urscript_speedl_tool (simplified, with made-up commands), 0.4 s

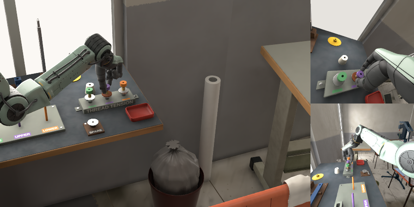R -160 1054 1572, 0 100 0, 26 0 97, 17, tips 22 31 148, 20 81 150, 8 53 81, -13 49 73. Camera 1916, 1 58 81, 100 -1 0

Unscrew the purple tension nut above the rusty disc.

speedl(in_tool([-0.005, -0.004, 0.000, 0.00, 0.00, 0.00]), a=5)
rq_move(220)
set_thumb([0.000, 0.000, 0.000])
set_index([0.000, 0.000, 0.000])
set_middle([0.000, -0.005, 0.011])
set_ring([0.000, -0.001, 0.009])
